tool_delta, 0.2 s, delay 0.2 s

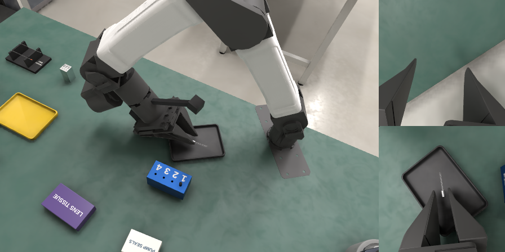R 48 537 317, 57 80 -18, -32 1 -95, 20. L 40 442 -233, 4 100 5, 20 4 -98, 75. Camera 1409, 7 84 54, 100 -8 0

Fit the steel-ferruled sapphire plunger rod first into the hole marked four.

R498501503500500499499
